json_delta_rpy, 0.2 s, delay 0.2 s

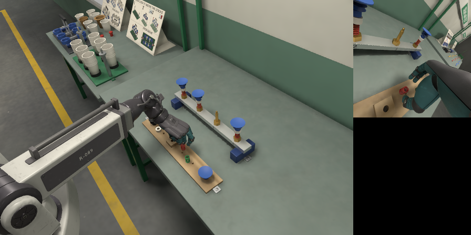R 539 236 66, 0 0 -100, 77 -64 0, 45, tips 15 17 122, 24 77 123, 6 77 123, -9 31 79, -18 32 70. Base. Camera 396 -449 862, 14 71 -69, 94 -32 -13

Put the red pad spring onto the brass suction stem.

{"arm": {"position": {"x": 0.0, "y": 0.4, "z": -11.5}, "grip": 0.37, "thumb": {"thumb_x": 0.0, "thumb_y": 6.3, "thumb_z": 0.0}, "index": {"index_x": 0.0, "index_y": -6.4, "index_z": 0.0}, "middle": {"middle_x": 0.0, "middle_y": -5.7, "middle_z": 0.0}}}
